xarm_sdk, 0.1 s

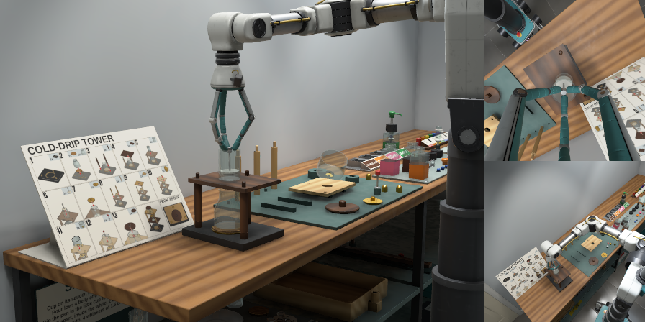R 579 43 238, 0 0 -100, 97 26 0, 12, tips 0 -14 199, 10 5 200, -10 6 200. Base. Camera -185 1524 518, 43 -88 -19, -90 -44 0
arm.set_servo_cartesian([579.0, 43.4, 238.0, -179.8, -0.1, 104.9])
arm.set_gripper_position(58)
arm.move_thumb(0.0, -14.0, 198.9)
arm.move_index(10.4, 5.4, 199.7)
arm.move_middle(-9.8, 6.0, 199.9)
base.move(0.0, 0.0, 0.0)

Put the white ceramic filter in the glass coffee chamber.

arm.set_servo_cartesian([578.1, 44.2, 241.7, -179.7, -0.1, 104.9])
arm.set_gripper_position(55)
arm.move_thumb(0.0, -13.8, 198.8)
arm.move_index(9.9, 5.4, 199.5)
arm.move_middle(-9.3, 5.9, 199.7)
base.move(0.0, 0.1, 0.0)
